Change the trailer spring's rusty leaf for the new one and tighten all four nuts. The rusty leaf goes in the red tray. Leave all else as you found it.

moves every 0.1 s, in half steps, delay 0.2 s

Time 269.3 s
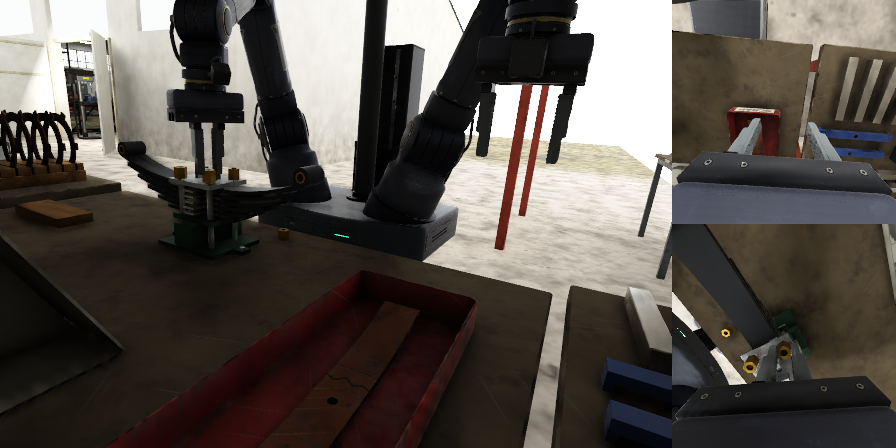C516 R446528416500600500414500449018e450438488 L553511368500600500586500449066e575438442

R500496502500516500500
hold
hold
hold
hold
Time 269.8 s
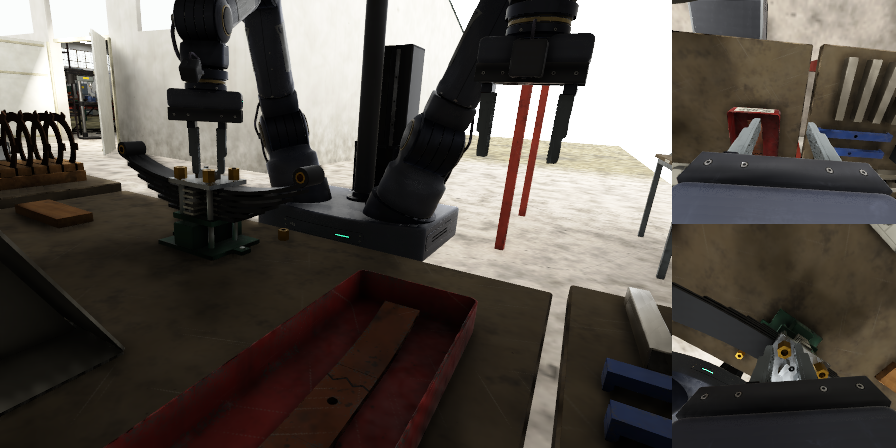C516 R446528416500600500401500484027e453437488 L553511368500600500586500449066e575438442

hold
R501498504500474500500
R501498504500444500500
R499498504500410500500
R498498502500390500500
R498498502500376500500
R498498502500372500500
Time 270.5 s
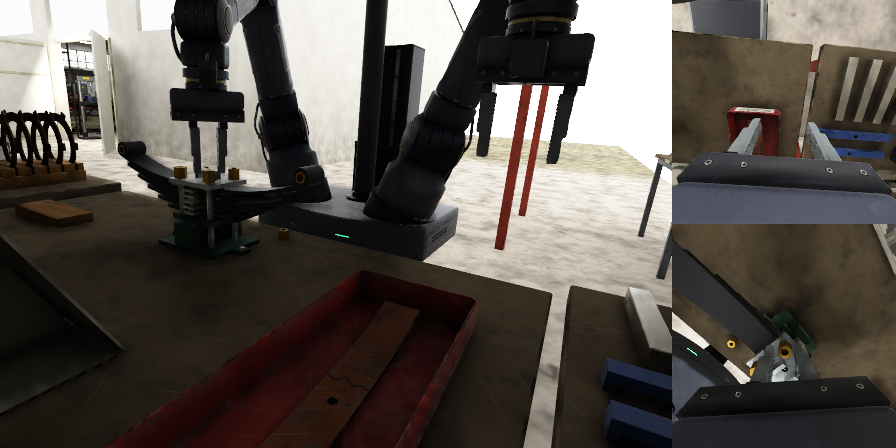C516 R447528416500600500413500450027e450438488 L553511368500600500586500449066e575438442

R500500502500372498500
R500500502500374498500
R500498502498374500500
R498498502498374500500
R499500504500376500500
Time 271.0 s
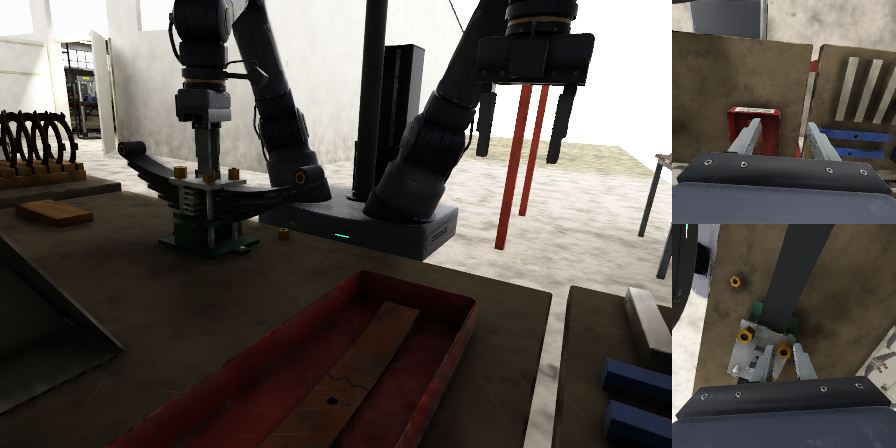C516 R447528416501600500506500400027e443439489 L553511368500600500586500449066e575438442

R498500502500374500500
R500498502500372500500
R500498502500372500500
R500500502500374500500
R498500502500372500500
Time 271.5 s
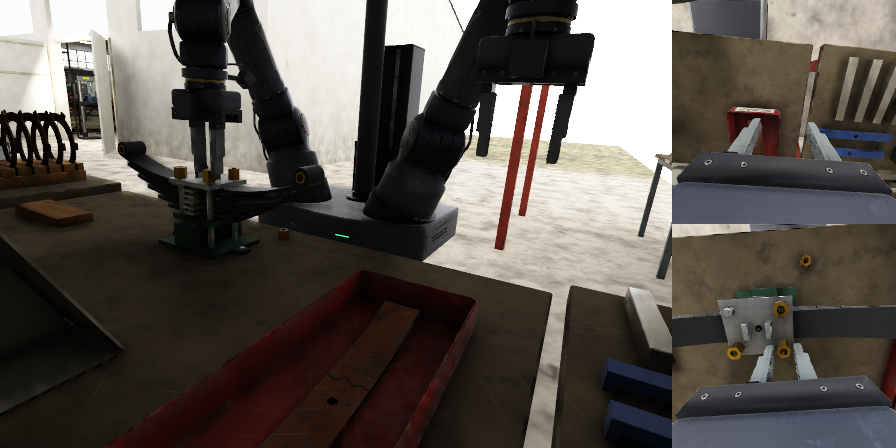C516 R446528416500600500592500462027e436441489 L553511368500600500586500449066e575438442

R498498502500372500500
R500498502498372500500
R500500502498374500500e469516497
R501500504500372500500
R499500504500372500500
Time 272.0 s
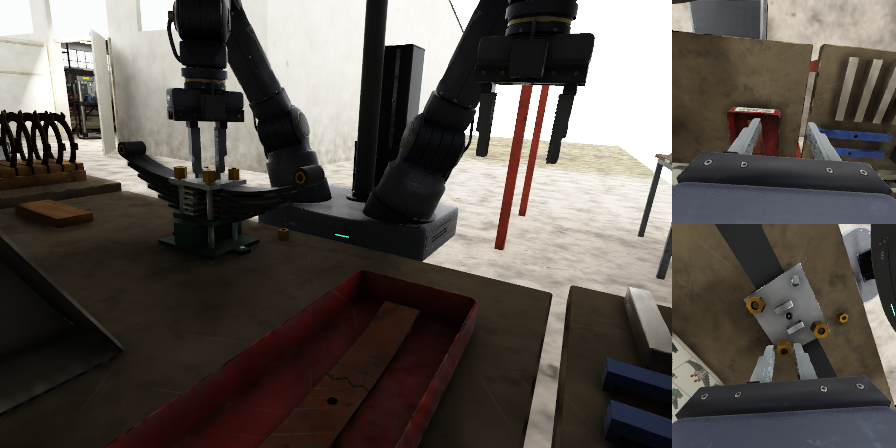C516 R446528416500600500576500565027e430444489 L553511368500600500586500449066e575438442

R500498502500374500500
R500498502498372500500
R500498502498374500500
R498500502500372500500
R498500502500374500500
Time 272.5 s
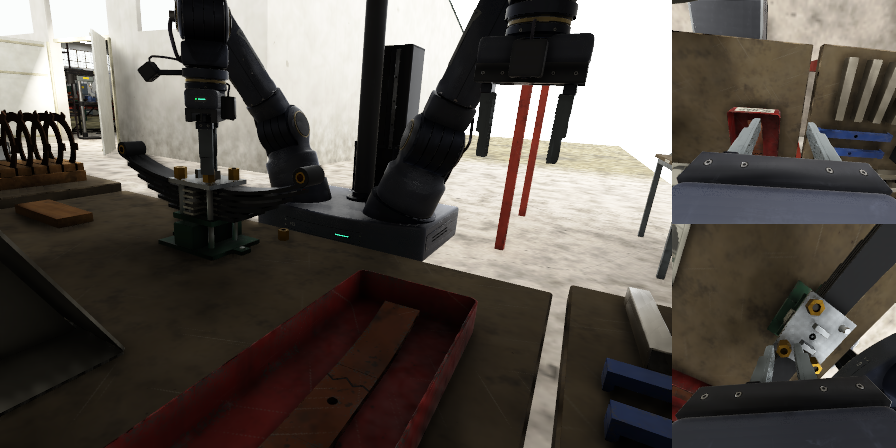C516 R447528416500600500474500597027e423448488 L553511368500600500586500449066e575438442

R500500502500374500500
R501498504498376500485e468528493
R500498502498398500500
R498500502500422500500
R500500502500456500500
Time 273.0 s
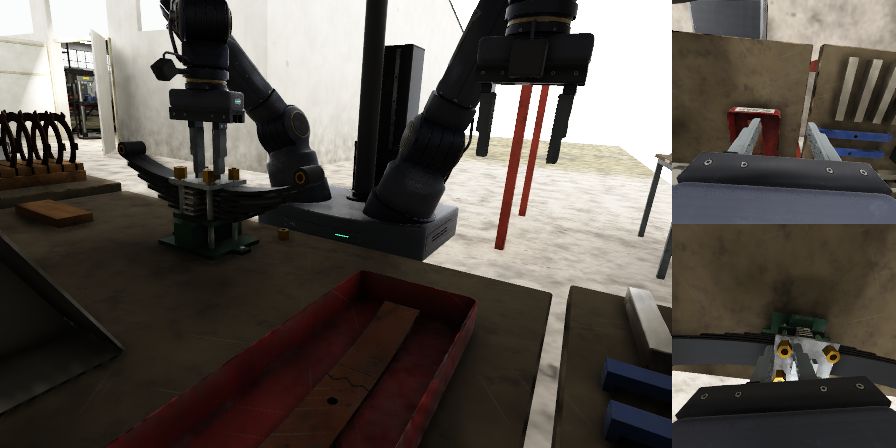C516 R447528416500600500402500519027e416454487 L553511368500600500586500449066e575438442

R500498502500488500500
R500498502500524500500
R500498502500554500500
R500498502500588500493
R500498502500612500504
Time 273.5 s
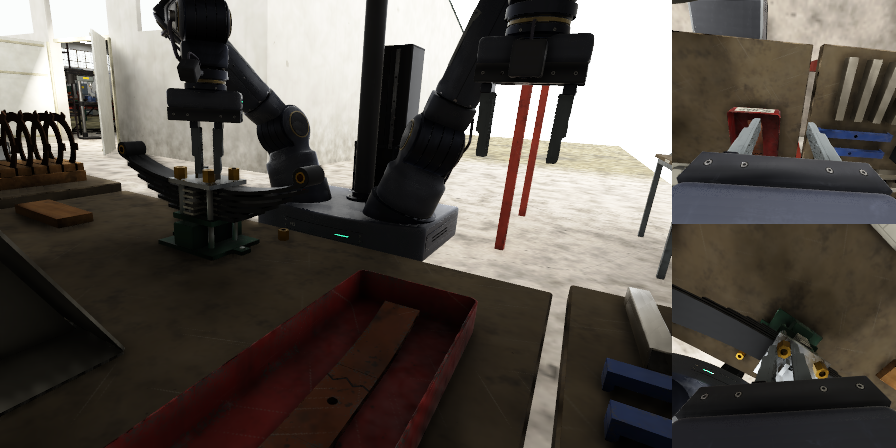C516 R446528416500600500401500490018e413456487 L553511368500600500586500449066e575438442

R500498502500626500500
R500498502500626500500
R500498502500626500500
R500498502500628500500
R500498502500626500500
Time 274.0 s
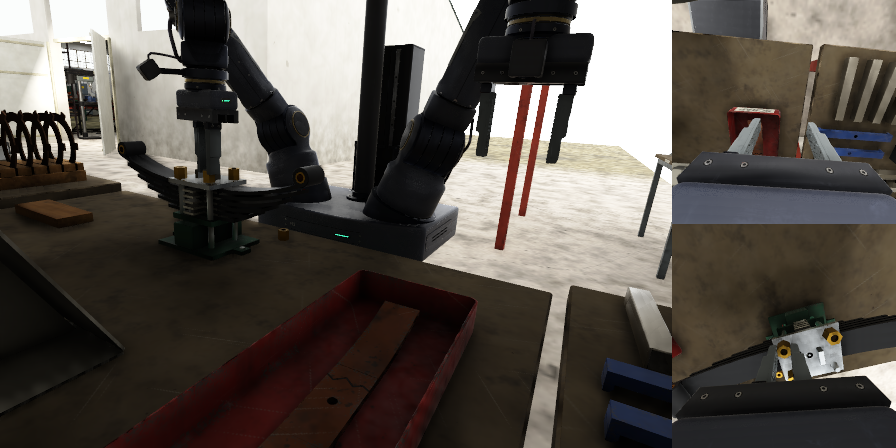C516 R446528416500600500433500574018e420450488 L553511368500600500586500449066e575438442

R500498502500626500500
R500498502500628500500
R500498502500628500500
R502498502500628500500
R502498502500626500500
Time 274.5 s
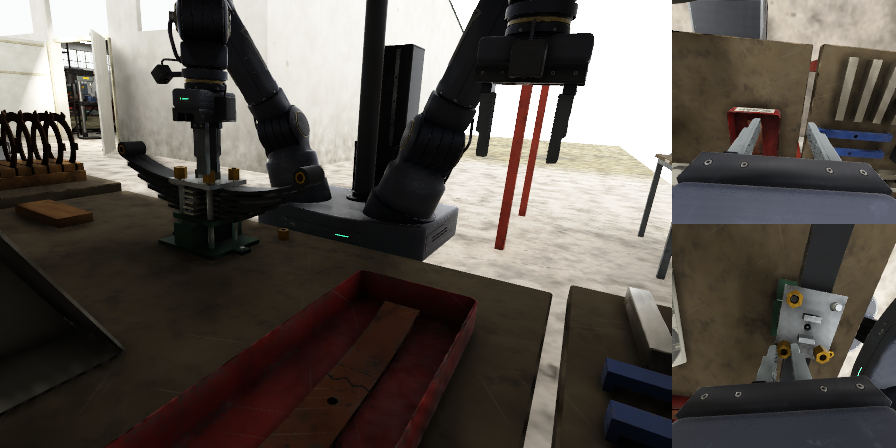C516 R446528416500600500537500593018e427446489 L553511368500600500586500449066e575438442

R500498502500628500500
R500498502500628500500e520492498
R500498502500626500500
R500498502500626500500
R500498502500628500500
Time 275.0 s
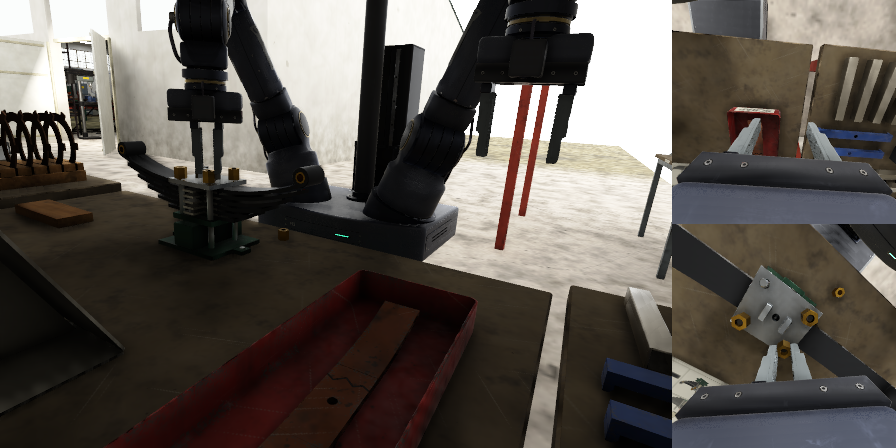C516 R446528416500600500600500507018e433442489 L553511368500600500586500449066e574438442

R500498502500626500500
R500498502500626500500
R500498502500626500500
R500498502500628500500
R500498502500626500500
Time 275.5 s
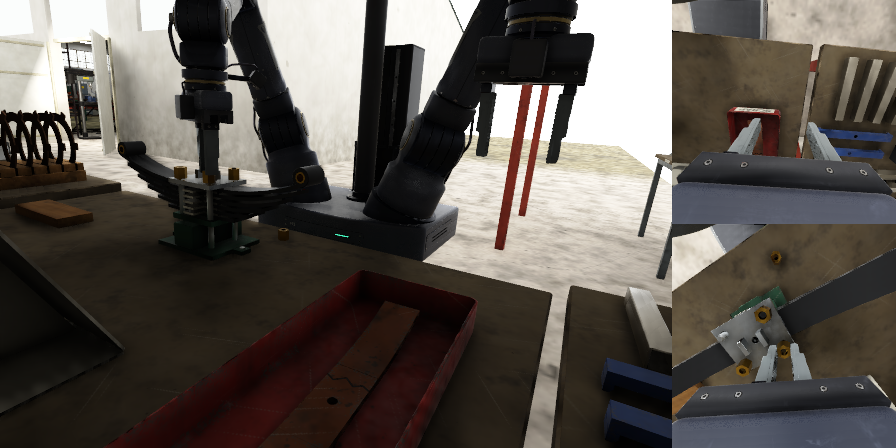C516 R446528416500600500550500413018e440440489 L553511368500600500586500449066e575438442

R500498502500628500500
R500498502500624500500
R500498502500628500500
R500498502500622500500
R500498502500604500500
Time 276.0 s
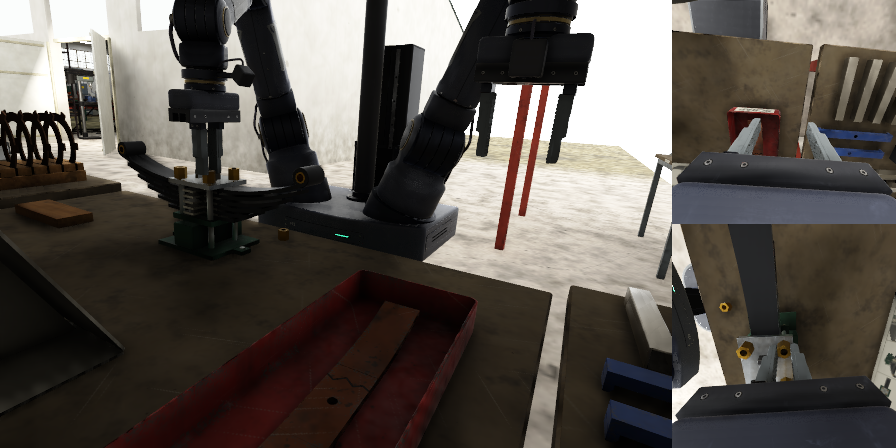C516 R446528416501600500443500418018e448438488 L553511368500600500586500449066e575438442

R500498502500578500510
R500496502500544500509
hold
hold
hold
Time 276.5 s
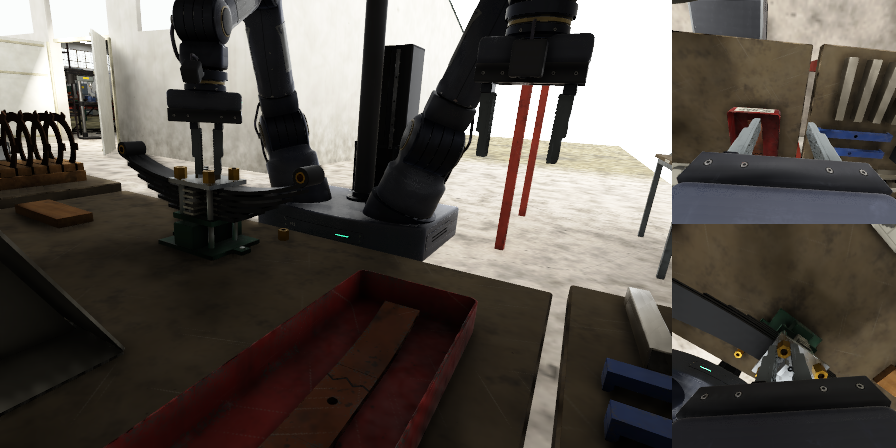C516 R446528416500600500401500483018e454437488 L553511368500600500586500449066e575438442

hold
hold
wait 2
R501498504500474500500
R501498504500444500500
R498500502500410500500
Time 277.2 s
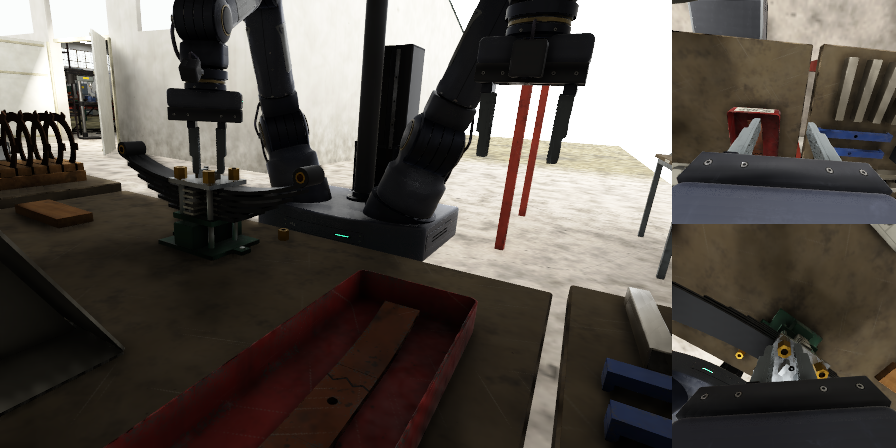C516 R446528416500600500401500483027e454437488 L553511368500600500586500449066e575438442

R498500502498388500500
R498498502498378500500e462506503
R501498504500374500500
R498498502500372500500
R500498502500372500500
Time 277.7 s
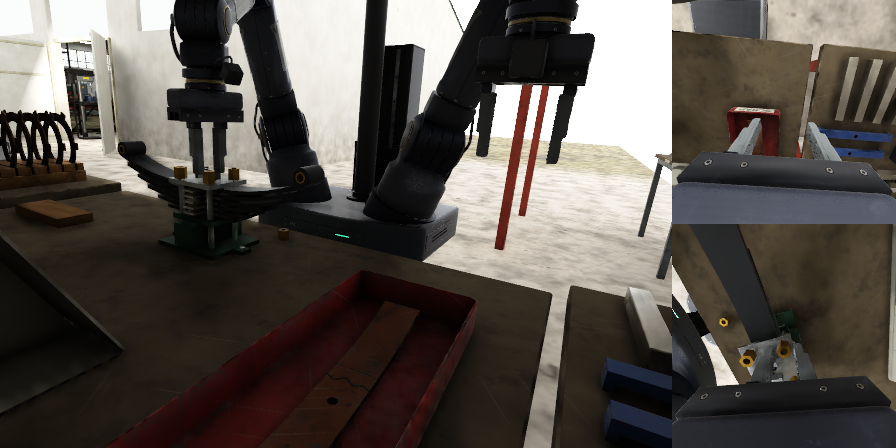C516 R446528416500600499442500419027e448438489 L553511368500600500586500449066e575438442

R500498502500372500500
R500500502500374500500
R498500502500372500500
R499500504500372500500
R501498504500372500500
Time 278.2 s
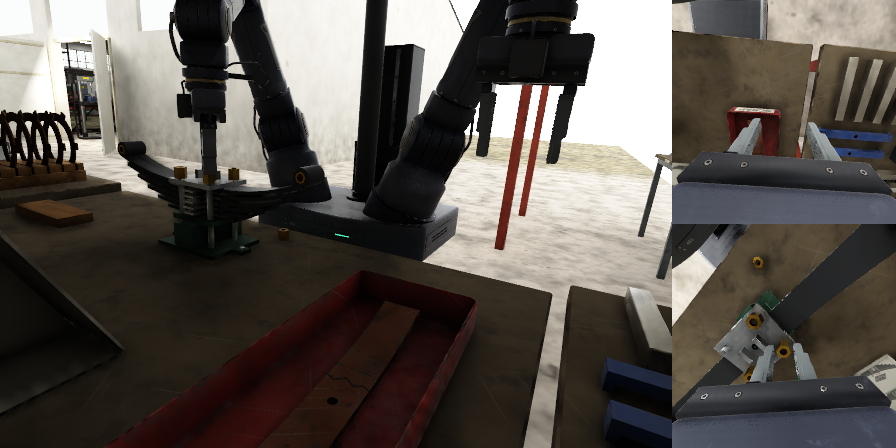C516 R447528416500600500547500412027e440440489 L553511368500600500586500449066e575438442

R500498502500372500500
R500500502500374500500
R498500502500374500500
R498498502500372500500
R498498502500374500500
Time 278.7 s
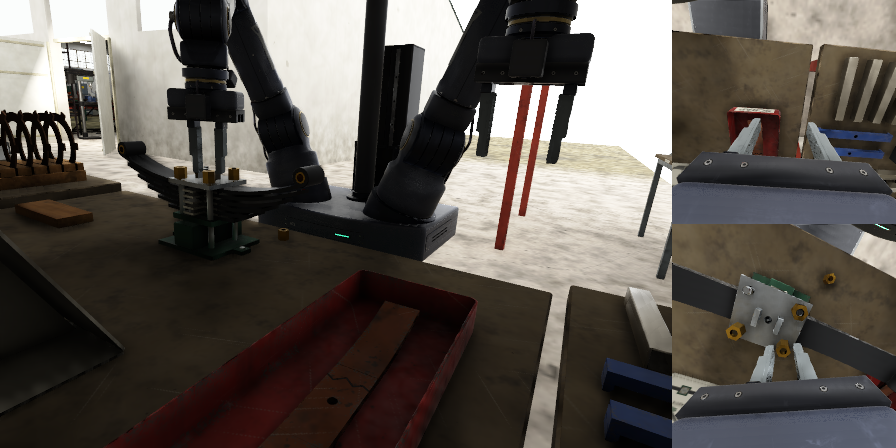C516 R447528416500600500600500504027e433442489 L553511368500600500586500449066e575438442

R500500502500374500500
R500500502500374500500
R500498502498372500500e467520498
R498498502498372500500
R499500504500376500500
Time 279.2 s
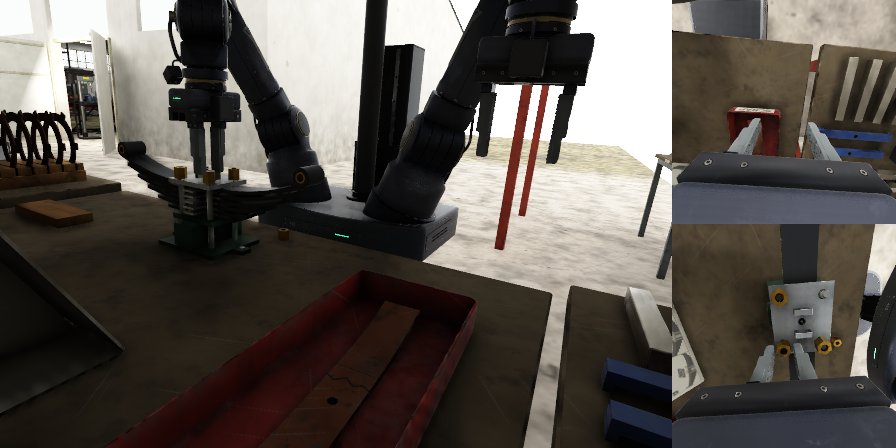C516 R446528416500600500540500592027e427446488 L553511368500600500586500449066e575438442

R500500502500376500500
R500498502500374500500
R500498502500374500500
R500498502500372500500
R500500502500378500485
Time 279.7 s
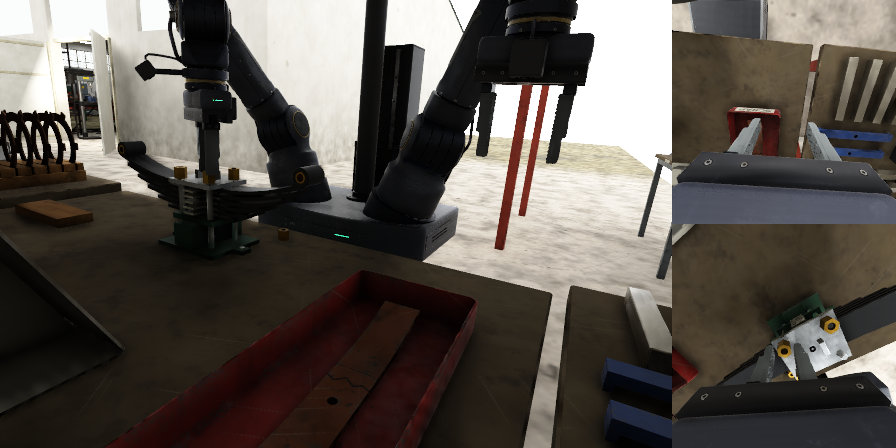C516 R446528416500600500435500576027e420450488 L553511368500600500586500449066e575438442

R500500502498398500500
R500500502500422500500
R498498502500458500500
R500498502500488498500
R500498502500524500500
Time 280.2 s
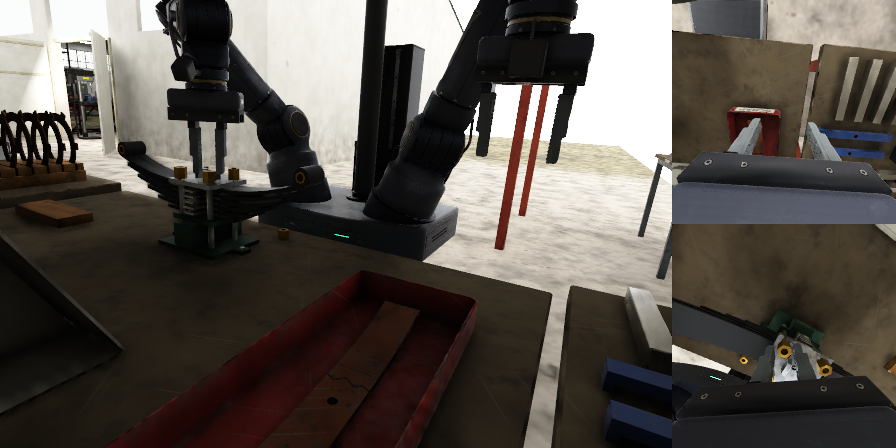C516 R446528416500600500400500490020e414455487 L553511368500600500586500449066e575438442

R500498502500554500500
R500498502500588500493
R500498502500610500504
R500498502500624500500e521480504
R500498502500628500500
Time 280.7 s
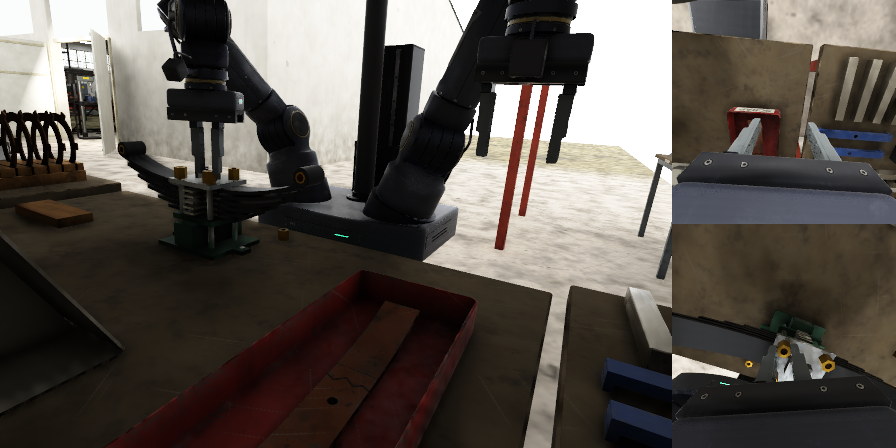C516 R446528416500600500402500518018e416454487 L553511368500600500586500449066e575438442

R500498502500628500500
R500498502500626500500
R500498502500628500500
R500498502500628500500
R500498502500626500500
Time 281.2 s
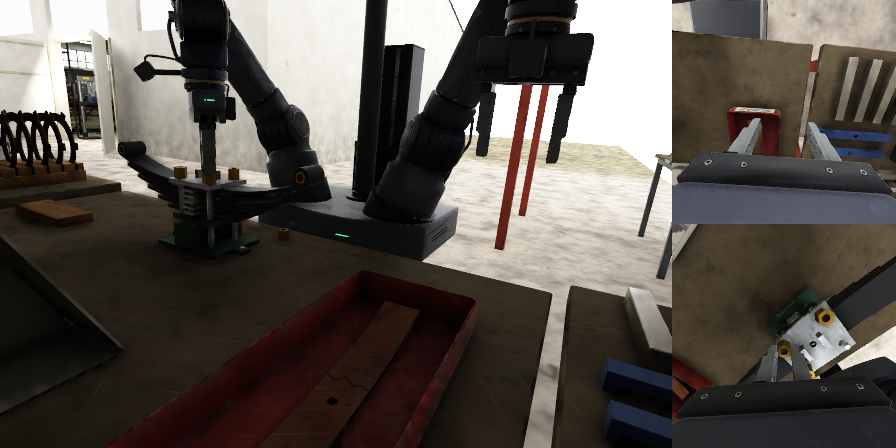C516 R446528416500600500472500596018e422448488 L553511368500600500586500449066e575438442

R500498502500624500500
R500498502500628500500
R500498502500626500500
R500498502500624500500
R500498502500626500500
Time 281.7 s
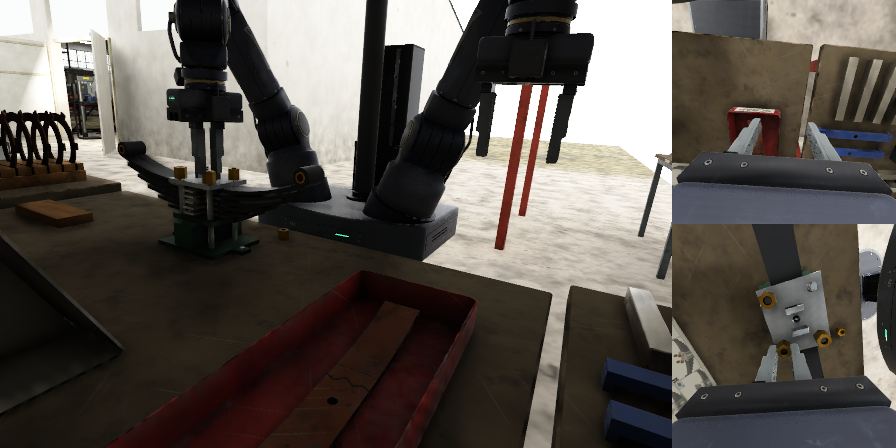C516 R446528416500600500575500566018e429444489 L553511368500600500586500449066e575438442

R500498502500628500500
R500498502500628500500
R500498502500626500500
R500498502500628500500e520494498
R500498502500628500500
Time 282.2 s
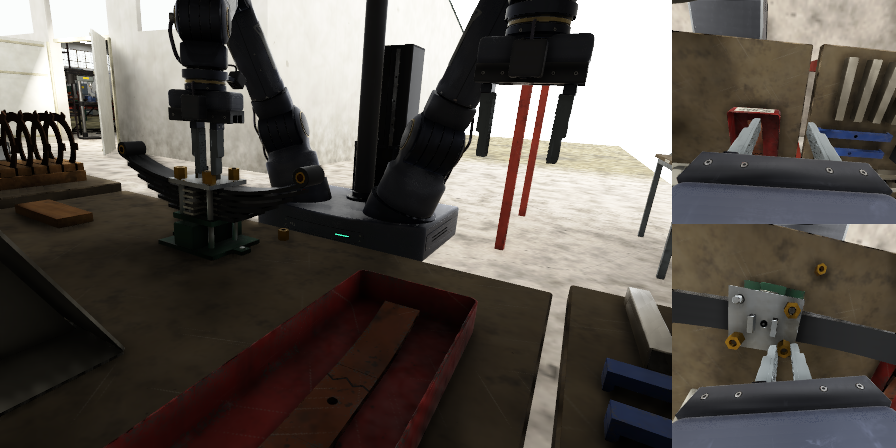C516 R446528416500600500593500463018e436441489 L553511368500600500586500449066e575438442

R500498502500628500500
R500498502500628500500
R500498502500628500500
R500498502500624500500
R500498502500628500500
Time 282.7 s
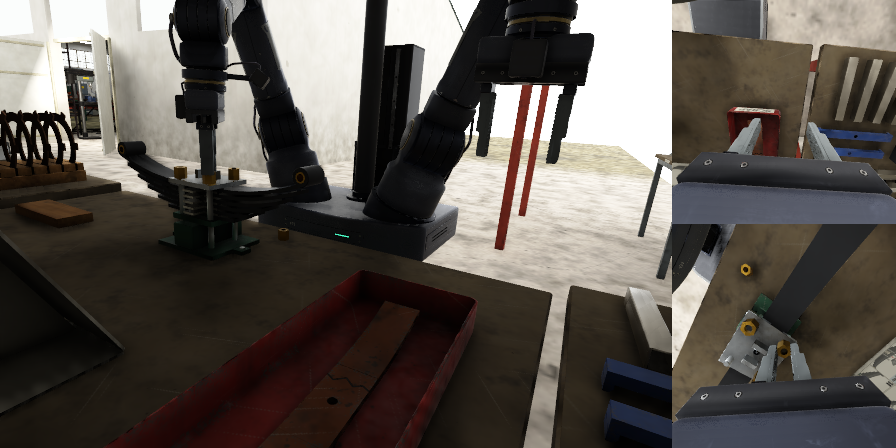C516 R446528416500600500506500400018e443439489 L553511368500600500586500449066e575438442

R500498502500628500500
R500498502500622500500
R500498502500602500500
R500498502500578500510
R500498502498542500509
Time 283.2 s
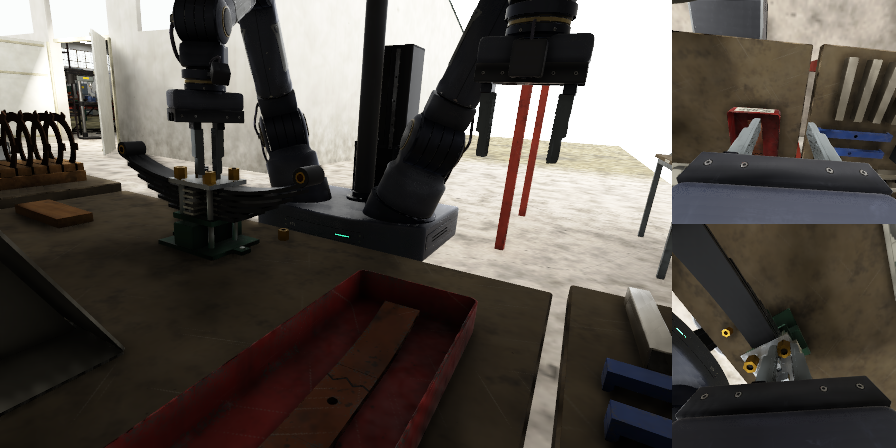C516 R446528416500600500414500449018e450438488 L553511368500600500586500449066e574438442

R500496502498518500500
hold
hold
hold
hold
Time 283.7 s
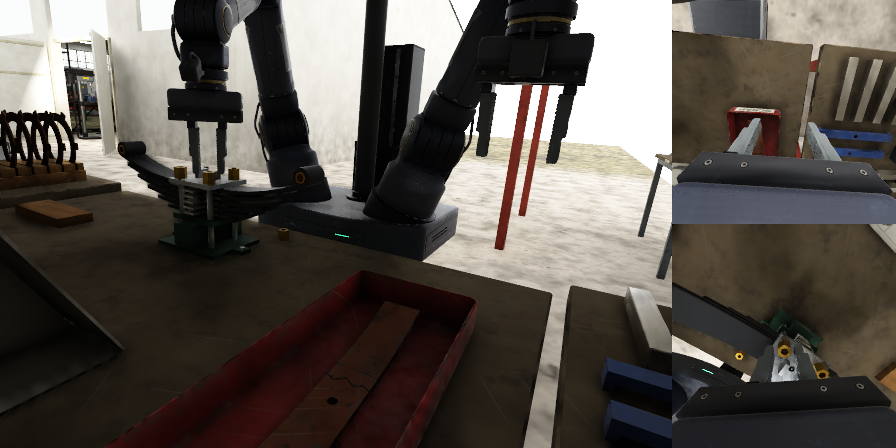C516 R446528416500600499401500484028e453437488 L553511368500600500586500449066e575438442

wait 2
R501482504
R501466506500496500513
R510460510500482500500
R522466518500462500500
R539480534500436500500
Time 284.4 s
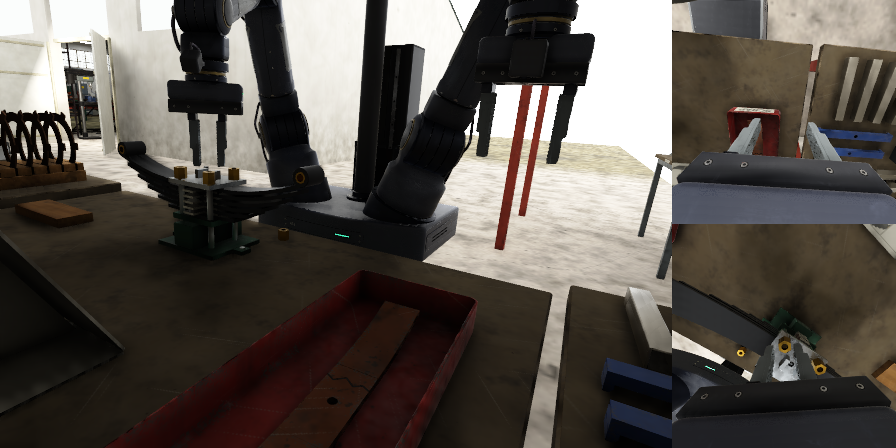C516 R447524417500600499402500482027e453436489 L553511368500600500586500449066e575438442

R552490543500414500500
R562496552500398500500
R567498555500388500500
R562502554500388500500
R560512550500386500500
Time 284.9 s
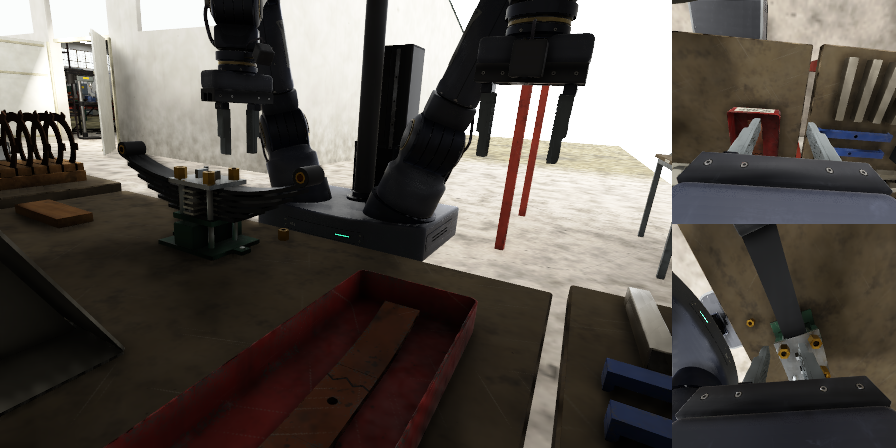C516 R459520426500600499436500423040e451434498 L553511368500600500586500449066e575438442

R552532543500386500500
R543554537502386500500
R529578527502390500500
R520594519500392500500
R512592512500408500500
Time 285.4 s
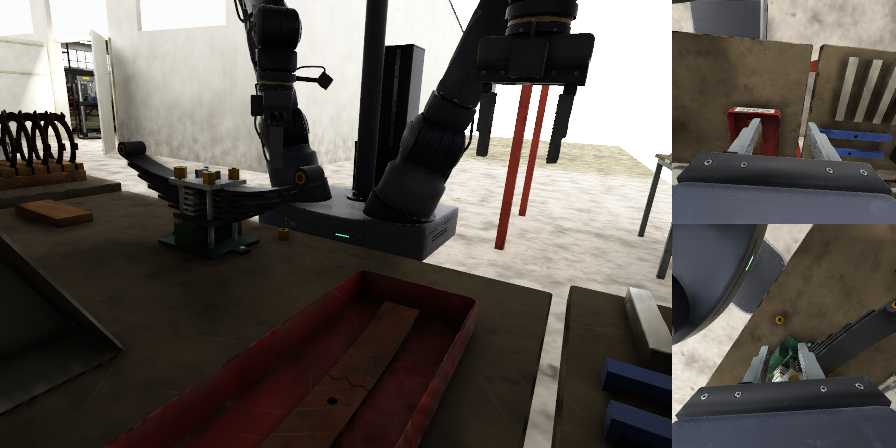C516 R472528436500600500530500405040e449433503 L553511368500600500586500449066e575438442

R510576510500426500500
R508556509500444498500
R505536507500464498500
R501516504498482500500
hold
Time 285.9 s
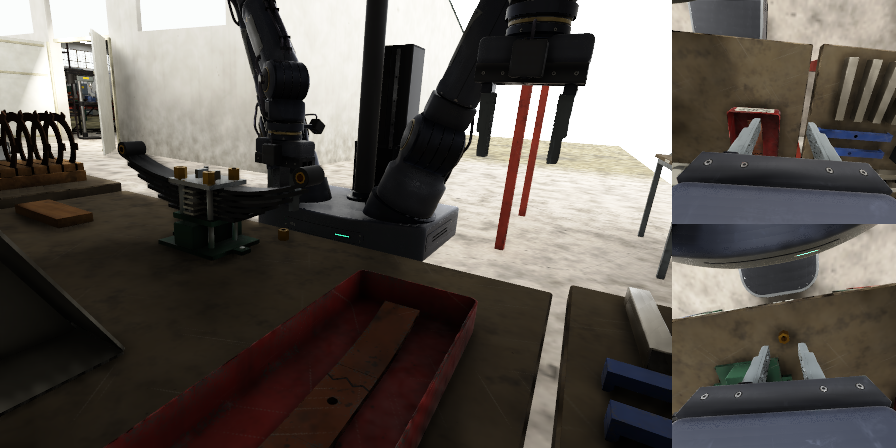C516 R475548439500600500584500446040e448437491 L553511368500600500586500449066e574438442

hold
hold
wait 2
R500516502500500500492
R500532500
R500540502
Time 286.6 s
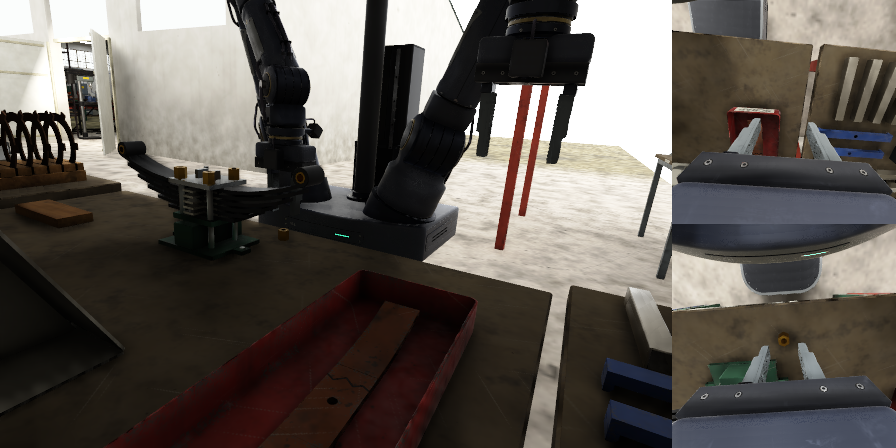C516 R476549439500600500587500450040e448437489 L553511368500600500586500449066e575438442

R498534502
R498530502
R498526502
R500516502
hold
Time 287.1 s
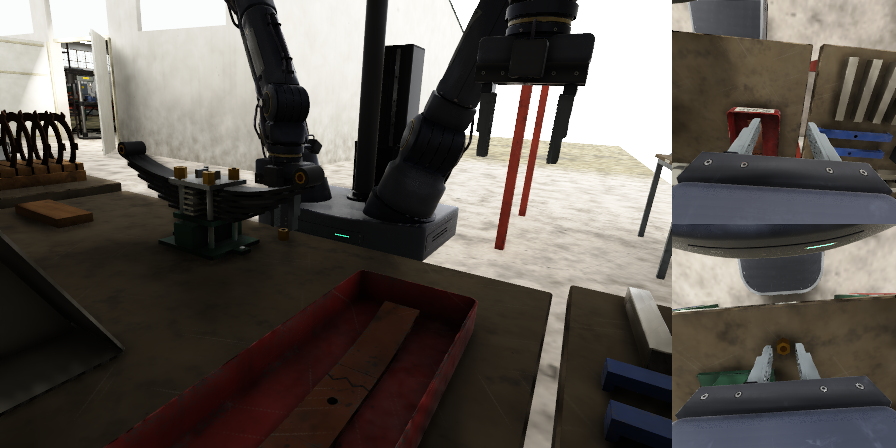C516 R475558439500600500587500450032e450440483 L553511368500600500586500449066e575438442

hold
hold
R498498502500500498480
hold
hold
hold
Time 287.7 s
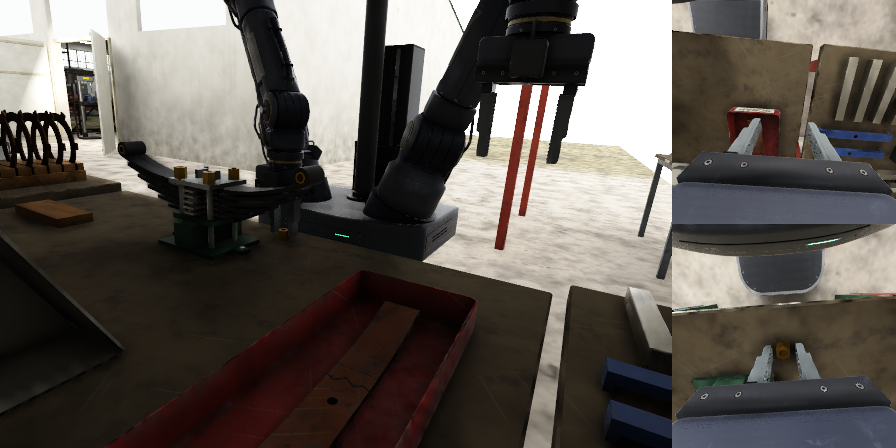C516 R476560439500600500587500450032e450441481 L553511368500600500586500449066e575438442

hold
hold
hold
R500498502500500500493
R500498502500500500504
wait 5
R498480502
R498460502
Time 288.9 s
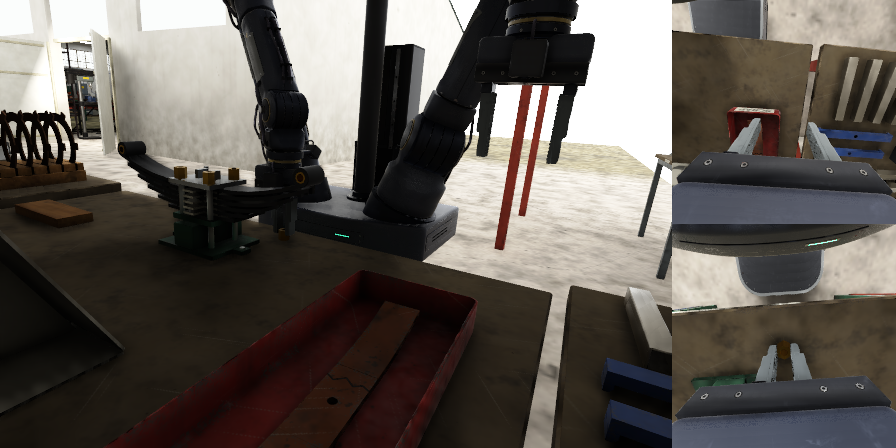C516 R476560439501600500587500450018e450441481 L553511368500600500586500449066e575438442

R498434502500492500500
R496420503500476500500
R494410501500440500500
R490412502500406500500
R488414502500388500500
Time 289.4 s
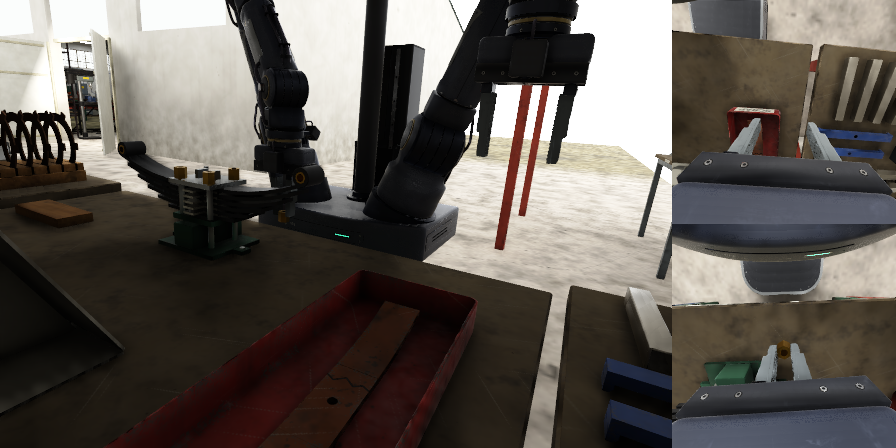C516 R475548439501600500590499456018e447437490 L553511368500600500586500449066e575438442

R486418502500382500500
R482426501500378502500
R476436500498376502500
R467450500500376500500
R462462501500378500500
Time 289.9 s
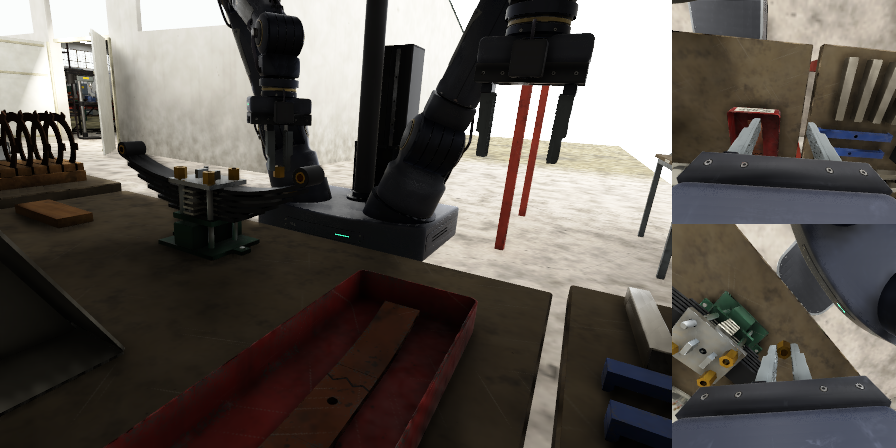C516 R472527439500600500588500547018e439436502 L553511368500600500586500449066e575438442

R454476502500376500500
R447486501498376500500
R443498500500378500500
R439502501500376500500
R439506501500378500500
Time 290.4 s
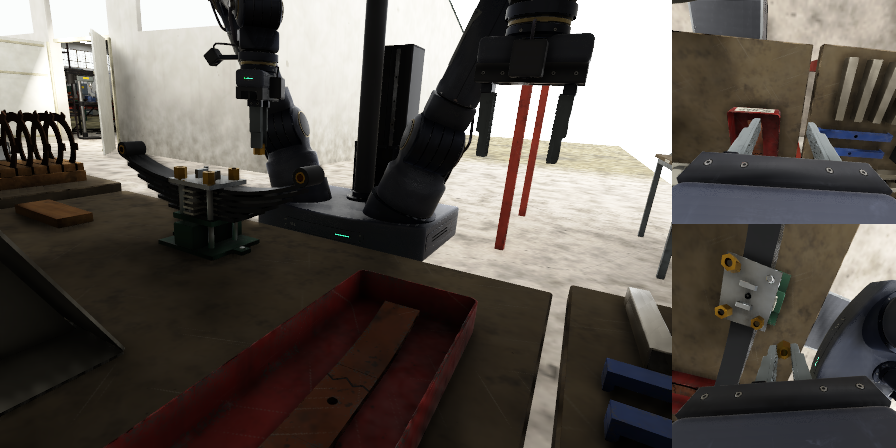C516 R462518438500600500500500600018e433437508 L553511368500600500586500449066e574438442

R439504501498378500500
R441506500498380500500
R445506500498388500500e471514507
R453508500500404500500
R464512500500430500500
